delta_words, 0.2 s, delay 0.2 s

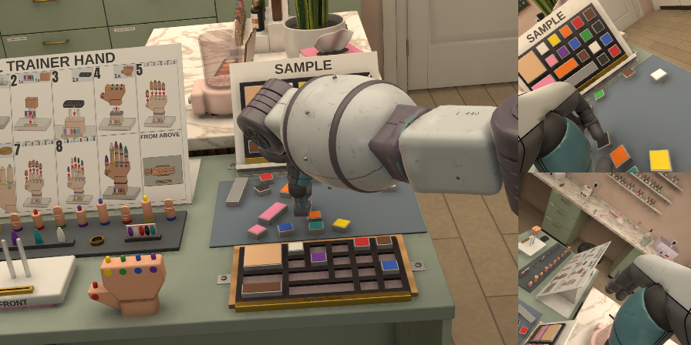R 40 161 1407, 0 100 0, -100 0 -2, 119, tips 21 -14 152, 30 130 154, 6 130 155. L 16 632 1123, 1 100 3, -9 3 -99, 13, tips 24 -34 133, 26 -83 136, 9 -54 93. Camera 628, -4 45 89, 100 10 0

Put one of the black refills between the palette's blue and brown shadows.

R right 0 L left 3 down 4 away 28 tipnear 2 cw 3 tipleft 1 open 1t500500500i500500500m500500500
